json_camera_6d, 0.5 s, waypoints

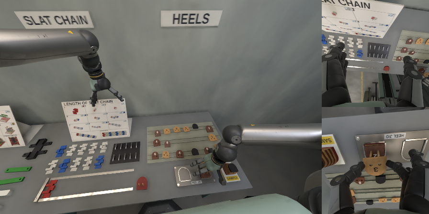R 258 341 600, -1 70 72, -99 7 -9, 46, tips 0 -33 145, 23 79 145, 0 31 146, -23 79 145. L -301 -38 611, 0 72 69, 99 -10 10, 126, tips 0 76 145, 23 -74 147, 0 -74 147, -23 -74 147. Base. Camera 1543, 0 -72 -69
{"right": {"position": [0.258, 0.341, 0.600], "rotation": [0.108, 0.713, -0.692, -0.994, 0.068, -0.085], "gripper": 0.046, "thumb": [0.000, -0.033, 0.145], "index": [0.023, 0.079, 0.145], "middle": [0.000, 0.031, 0.146], "ring": [-0.023, 0.079, 0.145]}, "left": {"position": [-0.301, -0.038, 0.611], "rotation": [-0.140, -0.686, 0.714, 0.990, -0.096, 0.101], "gripper": 0.126, "thumb": [0.000, 0.076, 0.145], "index": [0.023, -0.074, 0.147], "middle": [0.000, -0.074, 0.147], "ring": [-0.023, -0.074, 0.147]}, "base": [0.000, 0.000, 0.000]}

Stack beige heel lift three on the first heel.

{"right": {"position": [0.261, 0.355, 0.595], "rotation": [0.112, 0.741, -0.662, -0.993, 0.065, -0.094], "gripper": 0.032, "thumb": [0.000, -0.017, 0.141], "index": [0.023, 0.079, 0.145], "middle": [0.000, 0.006, 0.139], "ring": [-0.023, 0.079, 0.145]}, "left": {"position": [-0.301, -0.038, 0.610], "rotation": [-0.140, -0.687, 0.713, 0.990, -0.097, 0.101], "gripper": 0.126, "thumb": [0.000, 0.076, 0.145], "index": [0.023, -0.074, 0.147], "middle": [0.000, -0.074, 0.147], "ring": [-0.023, -0.074, 0.147]}, "base": [0.000, 0.000, 0.000]}
